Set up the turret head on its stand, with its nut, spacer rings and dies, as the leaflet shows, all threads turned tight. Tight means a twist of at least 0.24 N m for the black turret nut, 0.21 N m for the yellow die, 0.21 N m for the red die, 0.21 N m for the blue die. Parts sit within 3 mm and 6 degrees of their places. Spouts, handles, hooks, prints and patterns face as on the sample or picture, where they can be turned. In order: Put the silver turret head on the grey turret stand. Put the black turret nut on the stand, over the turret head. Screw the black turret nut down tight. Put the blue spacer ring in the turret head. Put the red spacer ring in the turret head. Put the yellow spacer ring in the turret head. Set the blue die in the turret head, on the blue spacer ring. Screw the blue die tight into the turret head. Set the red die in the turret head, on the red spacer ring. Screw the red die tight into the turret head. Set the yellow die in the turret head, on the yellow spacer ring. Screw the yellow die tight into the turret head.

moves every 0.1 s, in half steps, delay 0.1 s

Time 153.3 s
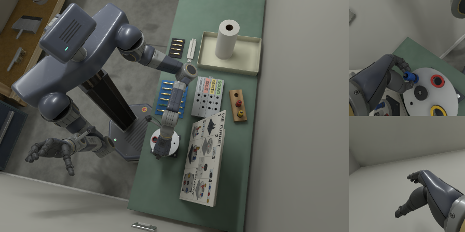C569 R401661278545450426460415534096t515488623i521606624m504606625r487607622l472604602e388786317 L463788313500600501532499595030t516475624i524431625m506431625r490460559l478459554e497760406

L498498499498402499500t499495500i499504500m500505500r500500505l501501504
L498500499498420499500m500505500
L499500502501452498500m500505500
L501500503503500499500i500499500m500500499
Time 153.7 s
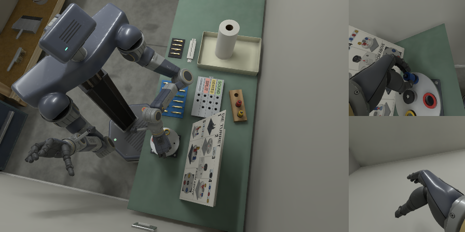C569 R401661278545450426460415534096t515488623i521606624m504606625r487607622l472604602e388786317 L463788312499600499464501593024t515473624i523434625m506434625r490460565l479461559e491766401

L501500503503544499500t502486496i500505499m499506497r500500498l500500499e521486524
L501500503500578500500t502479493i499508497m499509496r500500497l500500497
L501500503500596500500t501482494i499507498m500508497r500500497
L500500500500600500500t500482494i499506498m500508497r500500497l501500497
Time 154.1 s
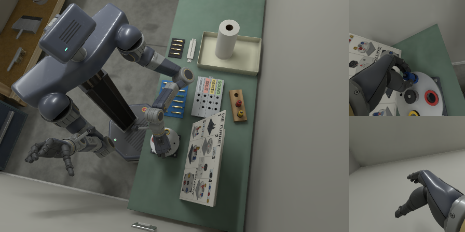C569 R401661278545450426460415534096t515488623i521606624m504606625r487607622l472604602e388786317 L463788313500600501489499599019t516470624i523437624m506435624r490460564l479460558e494764404

L501498498500602500500t500479492i499508497m500510496r500500497
L501498498499602502500t500476491i499509497m500511496r500500497l501499498
L501498498499604502500t500477491r500500497l500500498
L499498497499606502500t499478492l500500498
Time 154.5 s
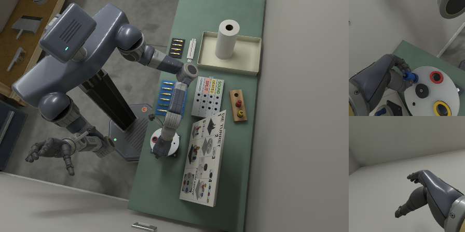C569 R402661278545450426460415534096t515488623i521606624m504606625r487607622l472604602e388786317 L463788313501600501561499580018t517469624i524437624m506436624r490460561l479460555e498757404

L499498497499610502500t499479493i498508498m499510497r500499497l500500498e491454415
L496498499499612502500t498481493i498507498m499509497l500499498
L496498499499608502500t498482494i499507498m500509497
L494498498499592502500t498484494i499507498m500508497r499499499l500499499e464454414
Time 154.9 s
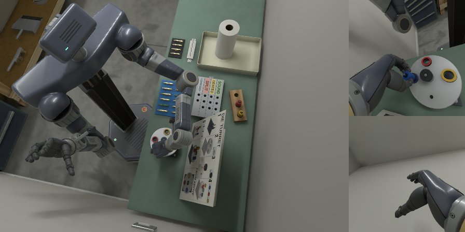C569 R402661278545450426460415534096t515488623i521606624m504606625r487607622l472604602e388786317 L464788313501600500600499510018t517469624i523436624m506435624r490459557l479460552e497748386

L494498498500568500500t498486496i499505499m500507498
L494498498500522500500t499494498i499502499m500503499r500499500
L494498500500474500500t500501500i500499500m500499500r501501500l500501500
L496498501500432500500t500501500i500498500m500498500
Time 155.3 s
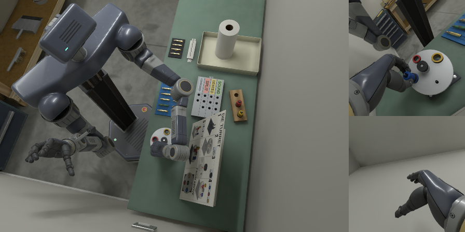C569 R401661278545450426460415534096t515488623i521606624m504606625r487607622l472604602e388786317 L464788313500600500593500464019t517470624i523436625m506435625r490459557l478459551e491741374

L497498501500404500500t500502500i500497500m500496500e535540584
L497498503498394499500i500497500m500497500
L497498503498392499500
L497498503499392502500i500501500e512536582
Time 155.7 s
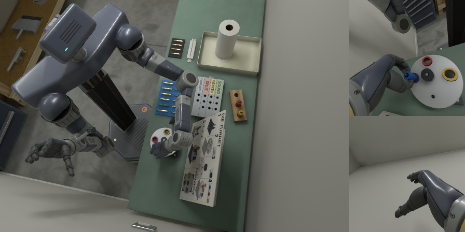C569 R402661278545450426460415534096t515488623i521606624m504606625r487607622l472604602e388786317 L463788312501600500596499528026t516473624i523433624m506432625r491460557l478460552e498750391

L497498503499396502500
L497498501500398500500i500501500e483548545
L497498501500400500500
L497500501500400500500t500502500i500499500r500500502l501500502
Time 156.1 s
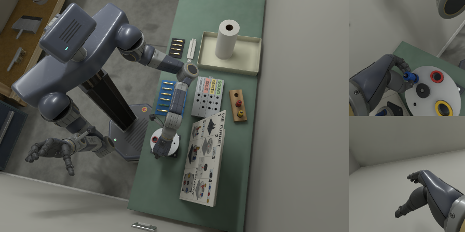C569 R401661278545450426460415534096t515488623i521606624m504606625r487607622l472604602e388786317 L463788313500600501547499588026t517473624i523434624m506432625r491460557l478460552e497759405

L497500501500398500500
L500498500498404499500t498497501i500502501m500503501r499500509l501501508
L500500500501424498500
L499500502501460498500t499496500i500503500m500504500
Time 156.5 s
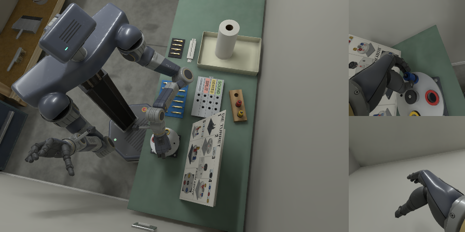C569 R401661278545450426460415534096t515488623i521606624m504606625r487607622l472604602e388786317 L463787312500600499474500596027t516474624i523433625m506432625r491460561l479460555e491766403

L499500502501508498500t501493498m500502499r500500501l500500501
L499502502503552499500t501488496i500503499m500504498r500500497l500500497
L501502503502584501500t501486496i499504499m500505498e531476538
L501500503502598501500t501481494i499507498m500507497r500500497
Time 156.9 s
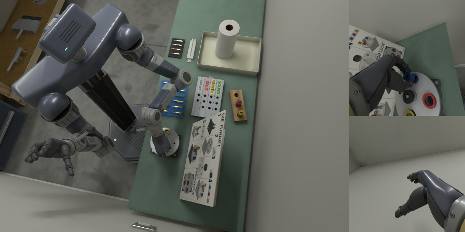C569 R401661278545450426460415534096t515488623i521606624m504606625r487607622l472604602e388786317 L463788313500600500475500597021t516471624i523436625m506435625r490460565l479461559e491766402

L500500500500602500500t500480493i499508497m500509496r500500497l501499497
L501500498499602502500t500480493i499509497m500510496
L501498498499602502500m500509497r500500497
L501498498499604502500i499508498r500499497l500500498
